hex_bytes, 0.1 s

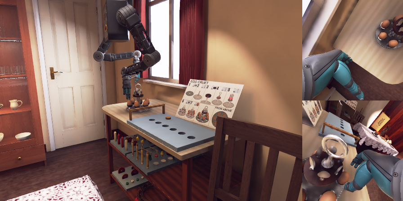R -187 322 1638, 0 100 0, 6 0 -100, 62, tips 15 9 125, 24 86 126, 7 85 125, -10 40 66. L -191 193 1957, -70 71 -9, -70 -70 -15, 96, tips 15 12 123, 21 -106 124, 4 -106 125, -13 -107 122. Base. Camera 436, 0 21 98, 100 1 0

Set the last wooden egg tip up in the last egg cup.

78B82A7108008008002C7800800800800800800800800800800800800800800800800800800000800800800800800800800800800800800800800800800
